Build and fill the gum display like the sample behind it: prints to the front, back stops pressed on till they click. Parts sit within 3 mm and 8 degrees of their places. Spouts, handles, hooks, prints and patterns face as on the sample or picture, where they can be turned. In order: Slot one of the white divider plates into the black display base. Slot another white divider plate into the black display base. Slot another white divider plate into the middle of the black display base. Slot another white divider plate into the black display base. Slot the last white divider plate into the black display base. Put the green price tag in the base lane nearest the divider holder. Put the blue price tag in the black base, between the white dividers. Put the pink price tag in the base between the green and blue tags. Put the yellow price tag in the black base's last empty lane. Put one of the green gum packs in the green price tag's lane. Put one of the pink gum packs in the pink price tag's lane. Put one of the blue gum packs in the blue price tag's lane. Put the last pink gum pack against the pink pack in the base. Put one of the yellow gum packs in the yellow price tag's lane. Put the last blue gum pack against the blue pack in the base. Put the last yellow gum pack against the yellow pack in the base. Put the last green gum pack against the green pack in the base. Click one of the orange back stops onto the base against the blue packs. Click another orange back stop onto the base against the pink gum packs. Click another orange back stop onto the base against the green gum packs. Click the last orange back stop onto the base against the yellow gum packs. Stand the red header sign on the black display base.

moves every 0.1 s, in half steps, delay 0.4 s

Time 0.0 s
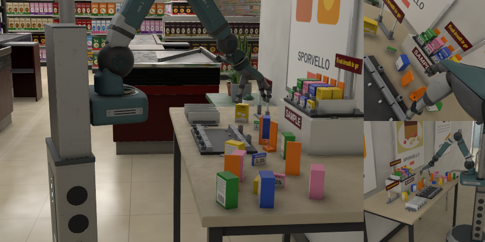C514 R565582664500600500593500536096t515488623i521606624m504606625e483465629

hold
R500496500
R500486500e500486500
R500474500e502472501
R500462500e502460501
R500452500e498456499
R500442500e492452497
R500448500e494454498
R500456500e500458500
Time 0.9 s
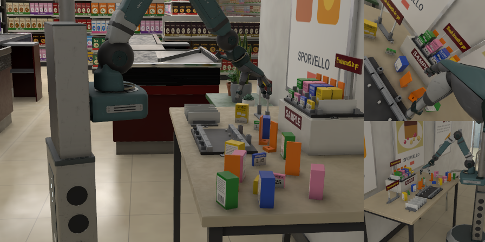C514 R565577664500600500593500536096t515488623i521606624m504606625e483460629

R500460500e502458501
R500458500e502458501
R500458500e500458500
R500458500e500458500
R500460500e502458501
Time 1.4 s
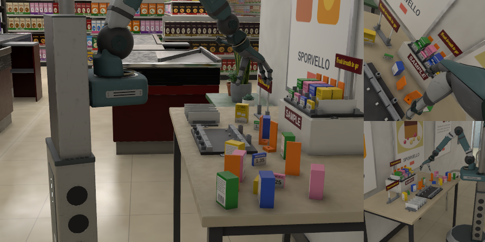C514 R565563665500600500593500536096t515488623i521606624m504606625e482448629

R500458500e502456501
R500456500e500456500
R500456500e500458500
R500460500e500458500
R500466500e504460501
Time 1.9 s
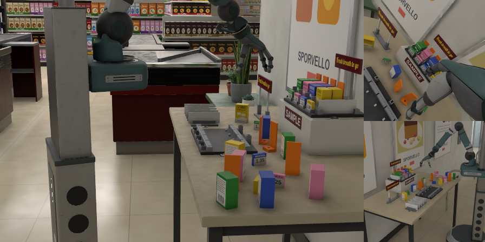C514 R565551665500600500593500536096t515488623i521606624m504606625e482436629

R500476500e509468504
hold
hold
hold
hold
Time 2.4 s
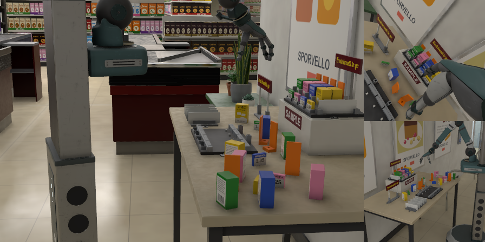C514 R565542665500600500593500536096t515488623i521606624m504606625e483426629

hold
R508510484496498495500t500504501i500496501m500495500
R517524468492494490500t500512501i500488501m500488500
R525542452487492487500t500511501i500487501m500488500
R528554440484490484500t500513500i500488500m500488500
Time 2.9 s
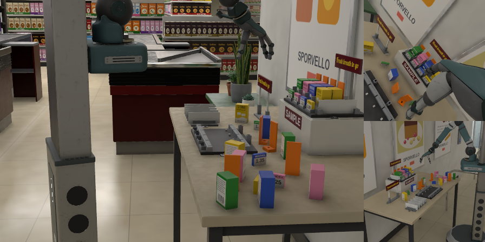C514 R565542664501600499593500536096t515488623i521606624m504606625e483425629

R529564431482490483500t500511500i500489500m500488500
R529568428481490482500t500512500i500489500m500488500
R526570428481490482500t500513500i500489500m500488500
R523570429479490484500t500512500i500489500m500488500
R520568430479492484500t500510500i500488500m500488500
